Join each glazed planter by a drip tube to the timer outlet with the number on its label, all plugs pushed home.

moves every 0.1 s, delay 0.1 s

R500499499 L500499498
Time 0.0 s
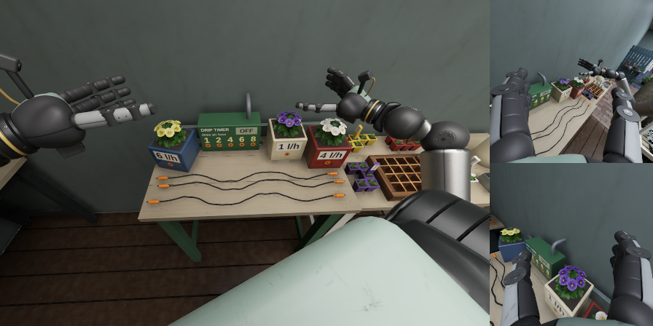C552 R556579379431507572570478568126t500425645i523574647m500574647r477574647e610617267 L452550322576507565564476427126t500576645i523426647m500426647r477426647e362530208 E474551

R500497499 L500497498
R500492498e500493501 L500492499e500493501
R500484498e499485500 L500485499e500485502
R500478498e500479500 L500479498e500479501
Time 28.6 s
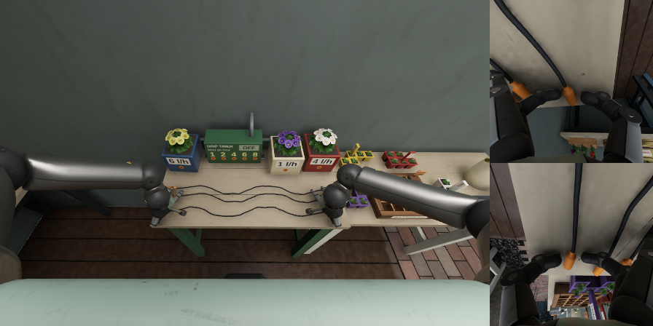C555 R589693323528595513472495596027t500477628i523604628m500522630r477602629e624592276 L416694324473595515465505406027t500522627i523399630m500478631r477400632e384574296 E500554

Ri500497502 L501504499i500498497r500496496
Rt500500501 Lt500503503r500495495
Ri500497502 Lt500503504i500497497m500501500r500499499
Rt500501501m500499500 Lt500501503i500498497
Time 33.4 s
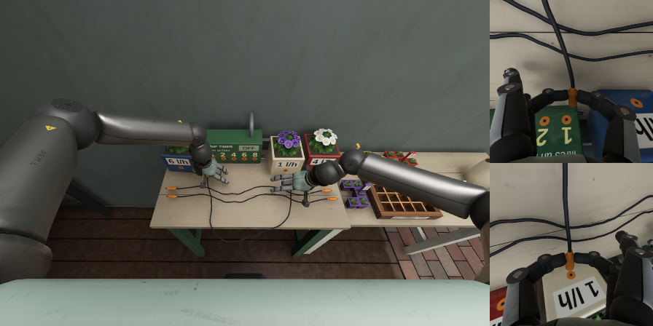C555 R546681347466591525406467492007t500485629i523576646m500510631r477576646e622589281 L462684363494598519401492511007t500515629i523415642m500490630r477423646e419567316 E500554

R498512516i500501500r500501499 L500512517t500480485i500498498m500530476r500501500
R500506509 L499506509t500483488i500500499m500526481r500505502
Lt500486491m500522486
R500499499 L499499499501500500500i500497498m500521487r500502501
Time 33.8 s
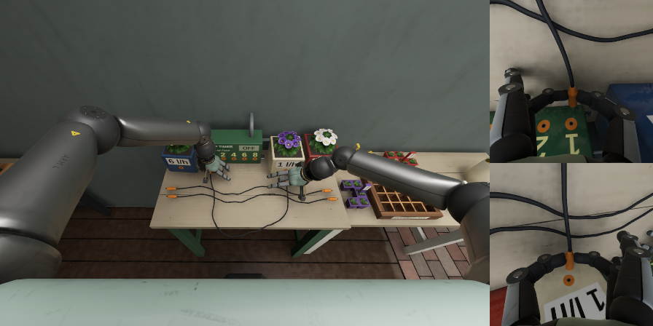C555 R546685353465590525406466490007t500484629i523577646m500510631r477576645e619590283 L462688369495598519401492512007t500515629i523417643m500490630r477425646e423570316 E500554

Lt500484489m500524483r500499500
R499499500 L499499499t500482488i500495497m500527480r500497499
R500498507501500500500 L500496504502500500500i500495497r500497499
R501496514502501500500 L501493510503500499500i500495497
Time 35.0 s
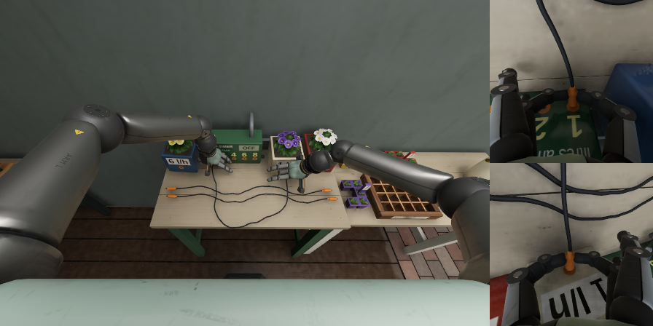C555 R546684362465590527406466489007t500485629i523577646m500510631r477578645e615591288 L463685378496597525401493512008t500515629i523415642m500490631r477423646e425570318 E500554

R499497513501500500500t500521484m500469473 L499498506t500484489i500503501m500524483
R499497517t500523482i500501500m500467470 L499498507t500482488i500505502m500527480
R500496519502499500500t500524481m500466468 L499498509501501500500t500480485m500530476r500499500
R500496519t500524482 L499497511t500478483i500504502m500532472
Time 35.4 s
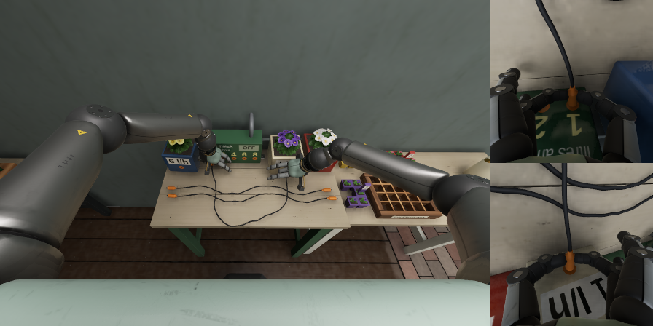C555 R546684365465590527406466488007t500485629i523578645m500510630r477578645e613591291 L463684380496597524401492513007t500515629i523419644m500490630r477423645e426570318 E500554

R499496518 L499497513t500476481m500534469
R499495518 L499496515501500499500
R499495519 L500496515
R499494522 L500495518501500500500t500477482
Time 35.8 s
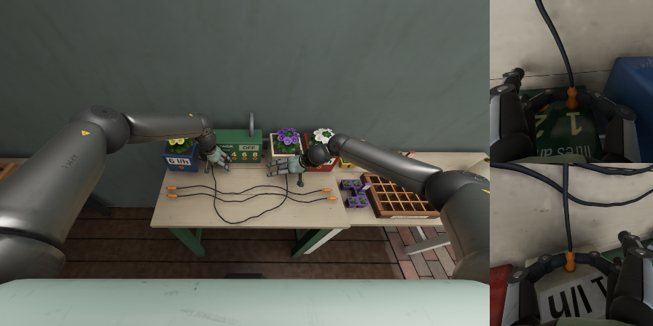C554 R546684369464590526407467487007t500485629i523578645m500510630r477578645e611591294 L463685382496597524401493515007t500515629i523422645m500489630r477422645e428571319 E500554

L500495519
hold
R499495521
hold
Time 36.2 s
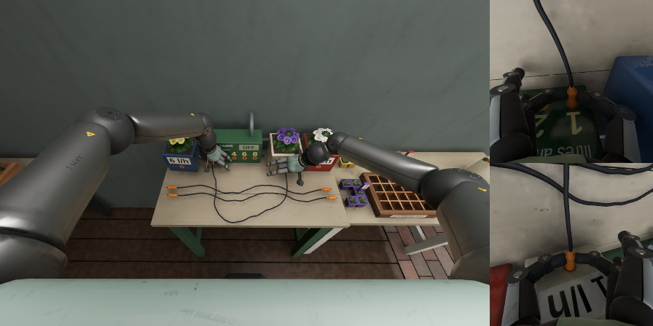C554 R546684370465590526406467488007t500485629i523578645m500510630r477578645e610591295 L463685384496597523401492515007t500515629i523422645m500489631r477422645e429571321 E500554

R499495520 L499496517
R499496514 L499496512e500494501
R499497507 L499497505e496493501
R499498499 L499498499e493494500
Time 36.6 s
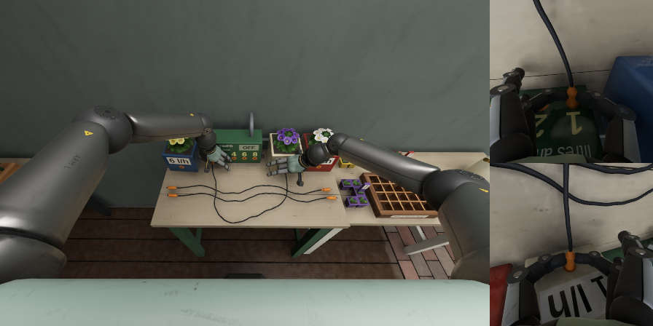C554 R546684369465589527407467488007t500485629i523578645m500510630r477578645e611591293 L463684382496597524401492515007t500515629i523422645m500490631r477422645e428570319 E500554

R499499494 L498499495
R499499493 L498499494
hold
Lt500479484i500502501m500532473r500502501
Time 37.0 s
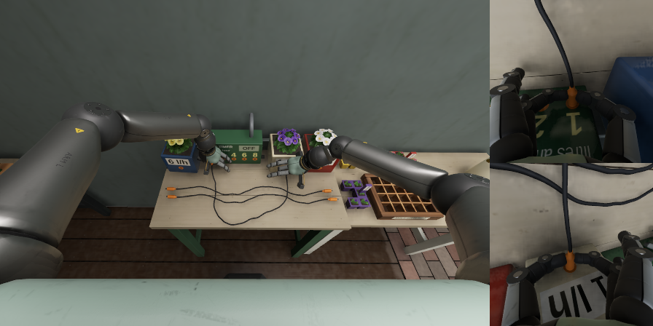C555 R546684365464589528407466488007t500485629i523578645m500510630r477578645e614591288 L463684379496597525401492514007t500515629i523422645m500490631r477422645e425568317 E500554

Lt500481486m500530476
R499498497500500500500 L499498497t500479484i500501500m500532472r500501500 B500500500
hold
L499498497501500500500
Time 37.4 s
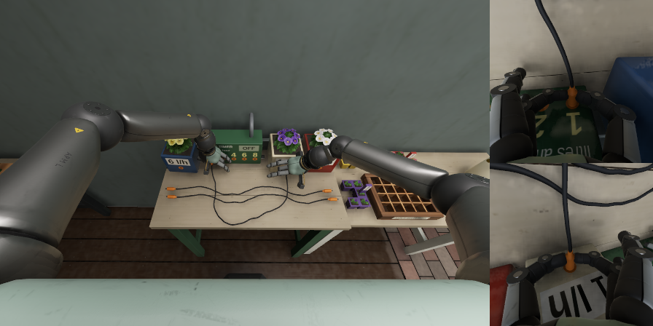C555 R546684365464589528407466488007t500485629i523578645m500510630r477578645e614591288 L463684379496597525401492515007t500515629i523424646m500490631r477423645e425568317 E500554

Li500499500
Rt500521485m500469474 Lt500481486i500499500m500529477
Rt500509494m500484491 Lt500492495m500514492
Rt500499500m500499500 Lt500501500i500501500m500501500
Rm500500501 Lm500500501
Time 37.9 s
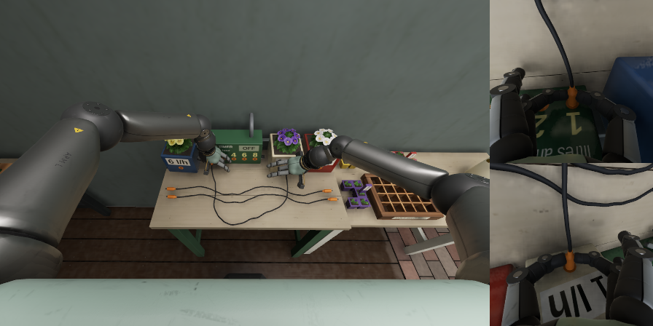C555 R546684366464589528407466488008t500484630i523578645m500510631r477578645e614591288 L463684379496597526401492515009t500516630i523423645m500489631r477423645e425568317 E500554

Rm500500499 Lm500500499
Rt500500499m500500499 Lt500500499m500500499
Rt500499499m500501499 Lt500502500i500498499m500498499r500498499
Rt500495499i500506497m500507499r500506497 Lt500506499i500492497m500494499r500493497
Rt500491500i500514493m500511499r500514492 Lt500510500i500484491m500490499r500487493
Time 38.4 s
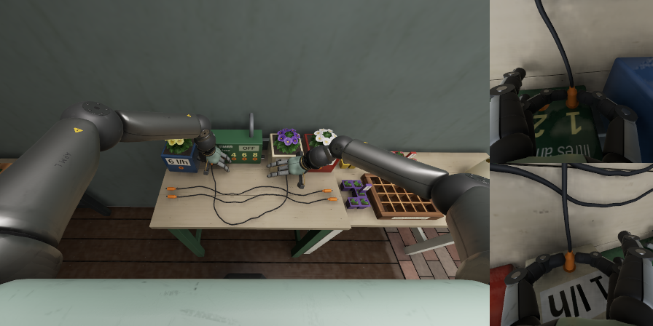C555 R546684365464589528407466488014t500481629i523579645m500513631r477579645e614591289 L463684379496597525401492514014t500518629i523421645m500486631r477421644e425568317 E500554

Rt500491499i500514492m500511499r500516491 Lt500508499i500484491m500491499r500486492
Rt500496500i500513491m500506500r500516490 Lt500503500i500485490m500495500r500487491
Rt500501500i500511492m500502500r500512492 Li500488491r500489492
R500498499t500502500i500510492r500508494 Lr500492494
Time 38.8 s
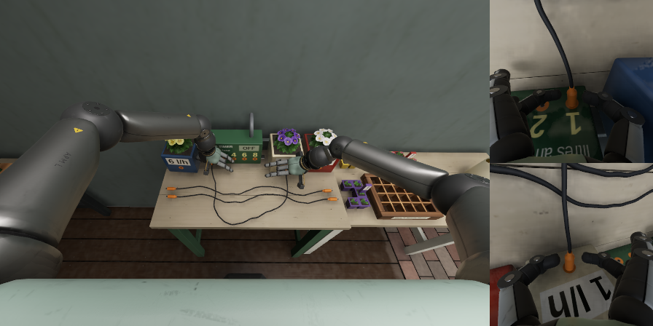C555 R546684365464589528407466488030t500475629i523595635m500523630r477598633e614591289 L463684379496597526401492514029t500524629i523403634m500478631r477405635e425568317 E500554

R502493495m500499500r500504496 L500492495i500495496
R505487490500499500500i500503497 L500484489499500499500i500497498r500496498
R513486485i500502498r500502498 L502483479r500497498
R520488483 L503489468500500500500r500497498
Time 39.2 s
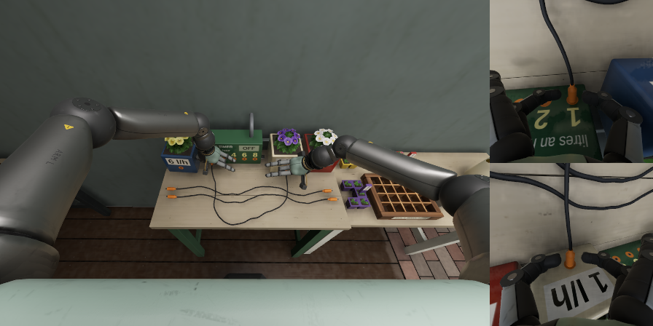C555 R549680362464589528407467487028t500476628i523602630m500522630r477602630e618588285 L464679374497597525401493514028t500524629i523397629m500478631r477399630e420564316 E500554

R529494481501501498500 L493496463
R533500479501501495500 L478502465e469496490
R536503478501501493500 L465505468501500496500e456495483
R535503479501501493500 L460505474503499491500
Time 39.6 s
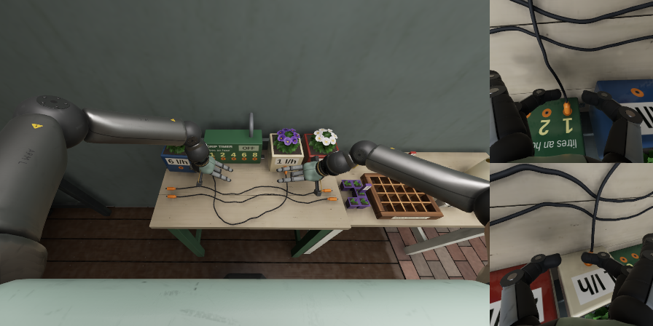C555 R564679354470591529405473488028t500476629i523602629m500522630r477603629e627584277 L455679359499597526401495514028t500524629i523397629m500478631r477397629e405562312 E500554

R534503478501501494500 L457504476503498490500
R535503478502501493500 L455504476503498490500e442509457
R532503480502502494500 L461503478503499491500
R529503482501501495500 L465504480503499493500
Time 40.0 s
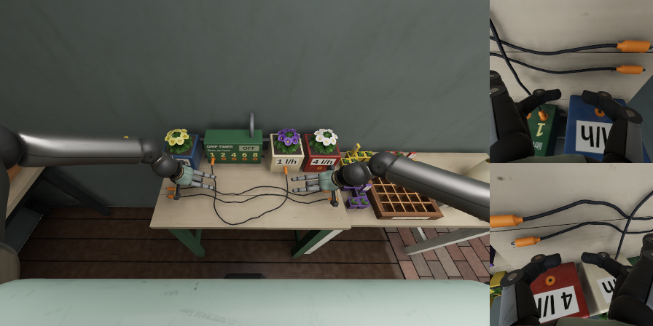C555 R580681345480593532402482490028t500476629i523602629m500522630r477603629e635580267 L438682350512595530401509512028t500524629i523397629m500478631r477397629e382564295 E500554

R524503486500501497500 L474503483502500495500
R520503490500501498500 L481503486501500496500
R511501494 L489501492
hold
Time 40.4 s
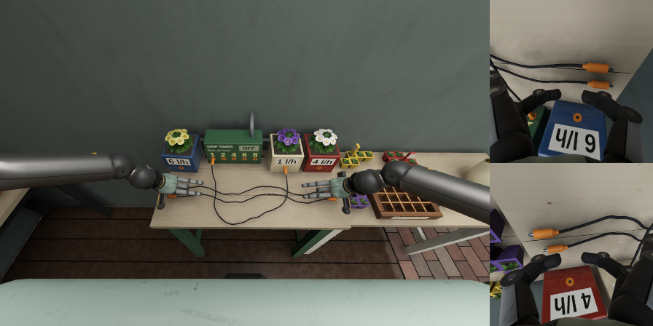C555 R588683341483593532402485491028t500476629i523602629m500522630r477603629e637578263 L430683345517593532402514512028t500524629i523397629m500478631r477397629e373565286 E500554

L499499499
hold
hold
hold
R500509501501500499500 L501510499
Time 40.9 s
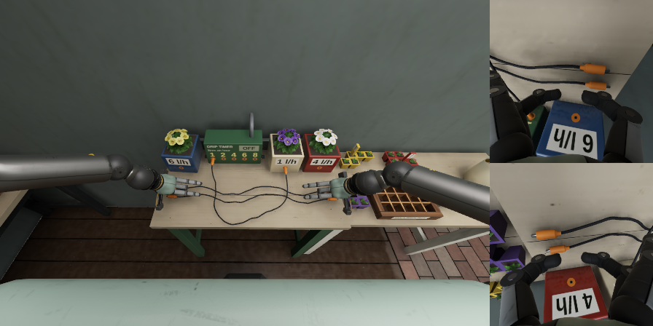C555 R588683340483593532402485490028t500476629i523602629m500522630r477603629e637578263 L430683344517593532402514512028t500524629i523397629m500478631r477397629e373565285 E500554

R501518503 L502520499
R501520499 L501522496
R500516492 L500516490501500501500
R500509478 L499509477e494509489
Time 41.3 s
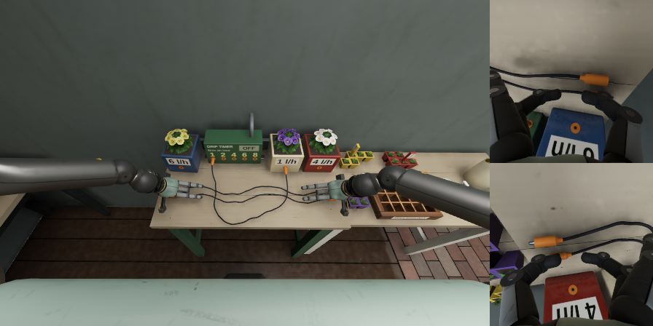C555 R588690341484593533401486490028t500476629i523602629m500522630r477603629e636582263 L430691343517593532402514512028t500524629i523397629m500478631r477397629e375569286 E500554

R500501466 L499502466e487509479
R499498460 L499499460
R499496465 L499496464
R499488484 L499487483
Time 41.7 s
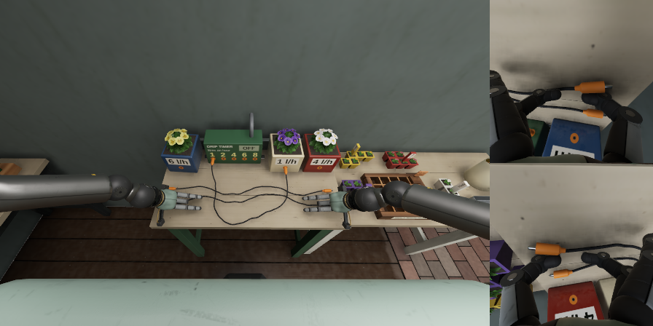C555 R588691327484593533401487490028t500476629i523602629m500522630r477603629e640578256 L430692330517593533402513512028t500524629i523397629m500478631r477397629e369571277 E500554

R499480506 L499479505
R497483527e496498515 L498483527
R495493539 L497493540
R494498545 L496498546
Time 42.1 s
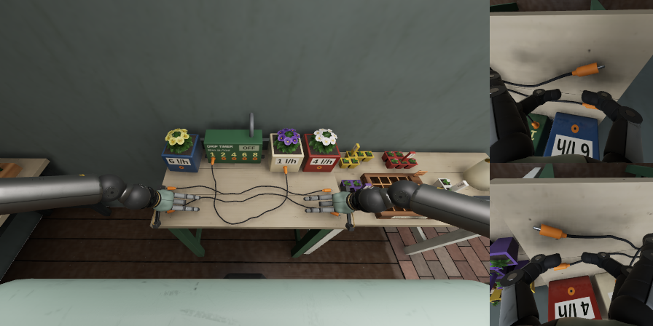C555 R587685333484593533401486490028t500476629i523602629m500522630r477603629e639577261 L429685335517593533402514512028t500524629i523397629m500478631r477397629e369568280 E500554

R494500544 L495500545
R495504536 L496504537e518504523
R496509527 L497509529500500500500e518506521
R498513512 L498513513e512508512
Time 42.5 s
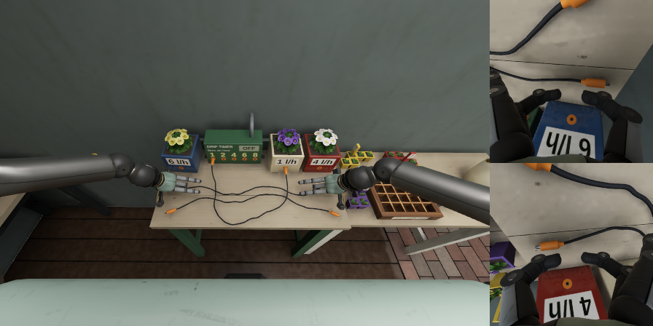C555 R585687349484593533401486490028t500476629i523602629m500522630r477603629e632583270 L428687352517593532402514512028t500524629i523397629m500478631r477397629e376570288 E500554

R499514495 L500514496e505509503
R500508477 L499509478e495503493
R500500469 L499501467
R501488478500503500500 L499489473500499500500
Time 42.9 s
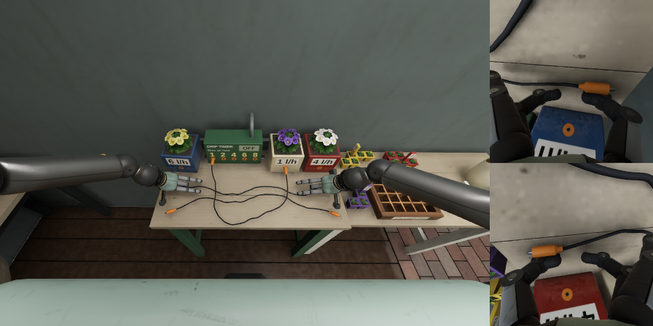C555 R584691345484593533401486490028t500476629i523602629m500522630r477603629e633583266 L427692348517593532402514512028t500524629i523397629m500478631r477397629e375571285 E500554

R500480494500506500500 L500482487500497500500
R500482502500511499500 L500483497500491500500
R501488502499516499500 L499488500499485500500
R501493500499518500500 L498491500499482501500
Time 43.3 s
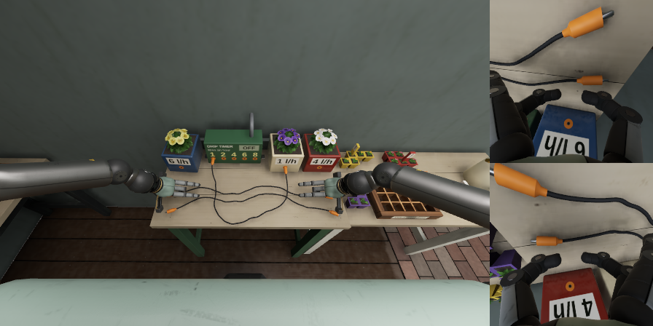C555 R585684343489593535401487503028t500476629i523602629m500522630r477603629e635581266 L427686344513593534401513502028t500524629i523397629m500478631r477397629e372569283 E500554

R501494498499518500500e497500506 L498493498499481501500
R502494497499518500500 L499495496499482501500
R502495497499518499500 L499495497499481501500
R501497496499518499500 L498496497499481500500
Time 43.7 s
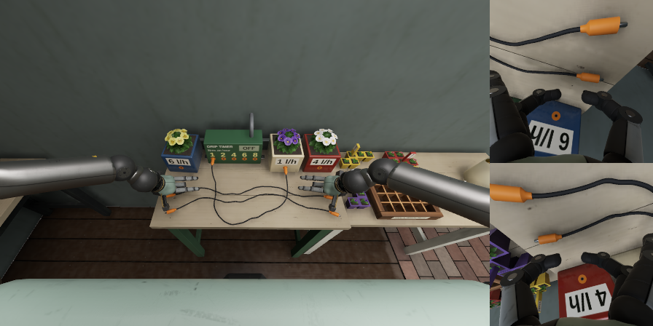C555 R586682343499594535406488530028t500476629i523602629m500522630r477603629e634582268 L426683344502594534404512474028t500524629i523397629m500478631r477397629e373570285 E500554

R501497498499518499500 L498497498499481500500e509501511
R502498498499518500500 L498498498499482501500
R502499498499518500500 L499498498499482501500
R502499497498519499500 L498499497498481501500
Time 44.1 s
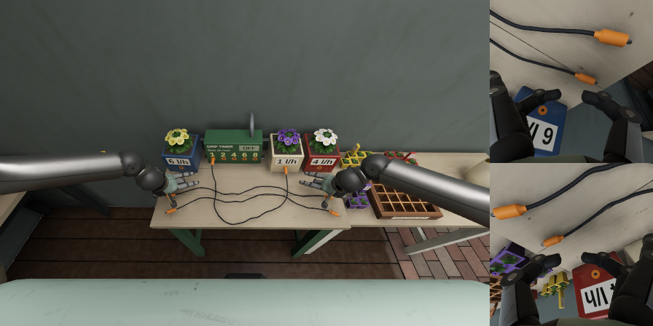C555 R587681342509594532417489555028t500476629i523602629m500522630r477603629e631585271 L425682343492594532415511448028t500524629i523397629m500478631r477397629e377570288 E500554

R502499497498518499500 L498499497498481501500
R501499498499518499500 L498499498499481501500
R501501498499518499500 L498500498499481501500
R501501498499518500500 L499501498499481501500
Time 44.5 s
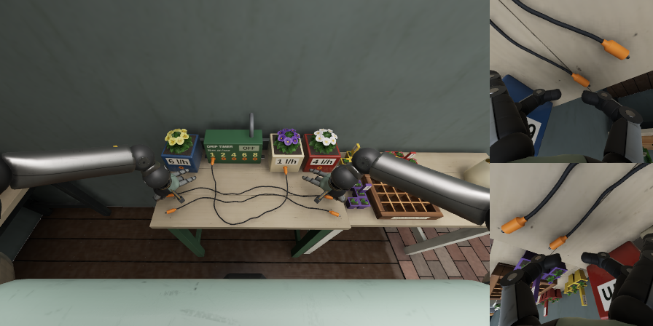C555 R588681341518595526435492576028t500476629i523602629m500522630r477603629e627588275 L424682342483595526433508426028t500524629i523397629m500478631r477397629e381573293 E500554

R502501498499519500500e487505514 L499502497499481501500
R502502497499519499500 L498502497499481501500e515501514
R502502498499518499500e487502516 L498502497499481501500
R501502498499518499500e487498518 L498501498499481501500
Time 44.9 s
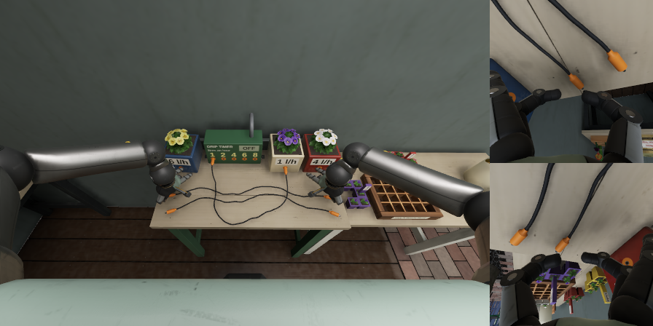C555 R589682340525595518459493591028t500476629i523602629m500522630r477603629e622590281 L422683341475595519457506410028t500524629i523397629m500478631r477397629e387574298 E500554

R502501498499517499500e488496517 L498501498499483500500
R501501498499514500500 L498502498499486500500
R501500498499510500500e493498510 L498501498499490501500
R501500498 L500499498500495501500
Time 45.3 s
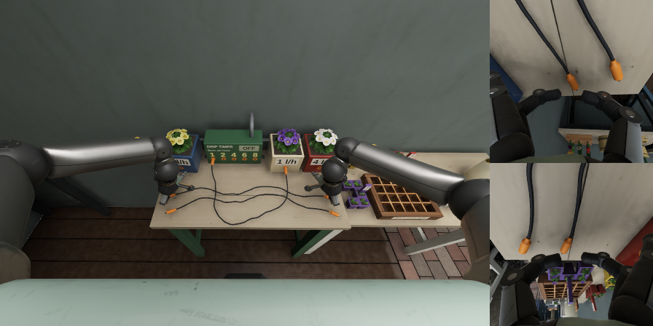C555 R589683339529595510481495598028t500476629i523602629m500522630r477603629e618589286 L422684340471595510480505402028t500524629i523397629m500478631r477397629e391577299 E500554

L500499499500498500500
R499500499500500500500
R499499499
hold
